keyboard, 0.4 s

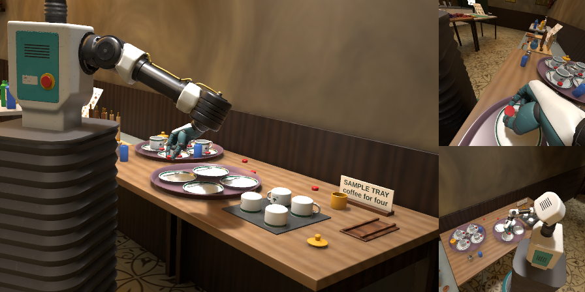R -154 417 1683, -38 88 -28, -60 0 80, 10, tips 16 29 124, 15 64 125, 7 44 67, -10 41 59, -21 41 54. Base. Camera 1320, 1 22 98, 100 -5 0

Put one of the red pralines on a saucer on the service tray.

> a6 f55 s7 q2 x10 thumb 0 -1 0 index 0 1 0
